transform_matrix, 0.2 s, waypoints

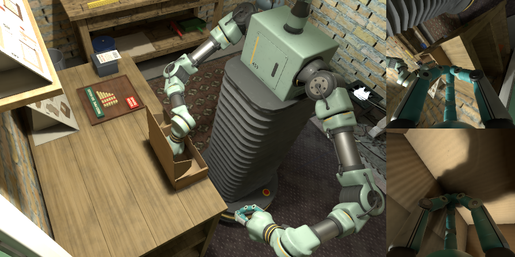R 520 1 825, 31 0 -95, -45 88 -15, 0, tips 0 -6 146, 6 4 146, -5 4 147. L 423 372 955, -2 -71 -71, 2 71 -71, 0, tips 0 7 146, 7 -5 147, -7 -5 147. Base. Camera 791 547 1860, -36 -49 -79, -86 51 7
right matrix: -0.837 -0.451 0.309 0.520 -0.476 0.880 -0.005 0.001 -0.269 -0.151 -0.951 0.825; gripper: 0.000; thumb: 0.000 -0.006 0.146; index: 0.006 0.004 0.146; middle: -0.005 0.004 0.147
left matrix: -1.000 0.016 -0.017 0.423 0.024 0.707 -0.707 0.372 0.001 -0.707 -0.707 0.955; gripper: 0.000; thumb: 0.000 0.007 0.146; index: 0.007 -0.005 0.147; middle: -0.007 -0.005 0.147
base: 0.000 0.000 0.000

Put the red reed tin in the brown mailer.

right matrix: -0.837 -0.451 0.309 0.519 -0.476 0.879 -0.006 0.000 -0.268 -0.152 -0.951 0.825; gripper: 0.012; thumb: 0.000 0.011 0.136; index: -0.014 -0.008 0.131; middle: 0.016 -0.009 0.131
left matrix: -1.000 0.016 -0.017 0.423 0.023 0.706 -0.708 0.370 0.001 -0.708 -0.706 0.956; thumb: 0.000 0.004 0.144; index: 0.003 -0.003 0.144; middle: -0.002 -0.002 0.144
